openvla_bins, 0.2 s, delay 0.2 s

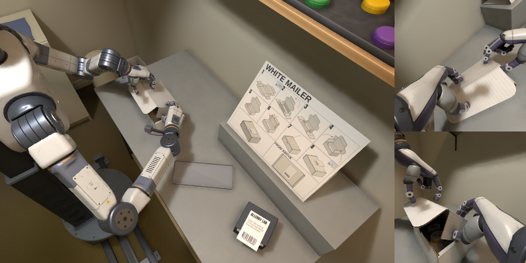R -138 -95 1133, -38 -25 89, 47 -88 -5, 38, tips 15 21 124, 24 74 125, 7 75 126, -10 40 65, -21 40 58. L -237 -191 1133, -2 57 82, -84 43 -32, 56, tips 15 -11 124, 24 -82 125, 6 -83 125, -10 -40 66, -21 -39 59. Base. Camera 997, 0 -57 -82

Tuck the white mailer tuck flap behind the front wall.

128 128 128 128 128 128 97 128 128 128 128 128 128 128 128 128 128 128 128 128 128 128 128 129 130 127 127 128 149 128 128 128 128 128 128 128 128 128 128 128 128 128 128 128 128 128 128
